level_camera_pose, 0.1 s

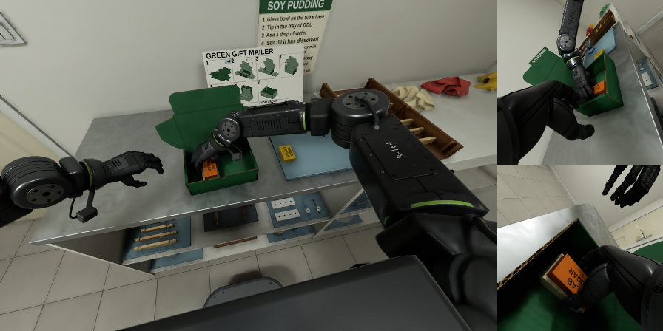R -139 493 381, -4 99 17, -96 0 -26, 57, tips 12 4 105, 18 74 106, 3 74 106, -10 74 102, -23 76 91. L -264 397 270, 7 95 31, -72 27 -64, 40, tips 13 -13 104, 18 -65 105, 3 -65 105, -10 -66 102, -23 -67 92. Base. Head -12 52. Camera 535, 0 79 61, 100 0 0
R465623345496599517404500474057t500500500i500500500m500500500r500500500l500500500 L434599318507595531428527436040t500500500i500500500m500500500r500500500l500500500 B500500500 E500500

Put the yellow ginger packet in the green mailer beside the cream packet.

R466623345496599517404500474057
